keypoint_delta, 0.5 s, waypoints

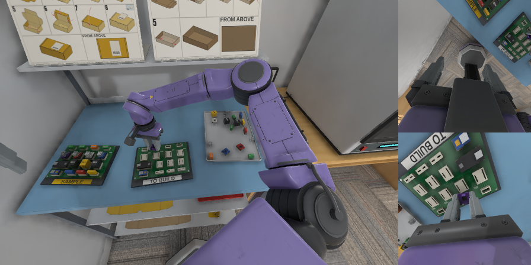R -189 503 379, 1 100 0, -99 1 17, 25. L -397 262 119, 0 100 0, 82 0 58, 94. Base. Head -35 48. Camera 571, 0 74 67, 100 0 0

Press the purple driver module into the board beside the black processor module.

R451520474475499511524499490 L500500500 B500500500
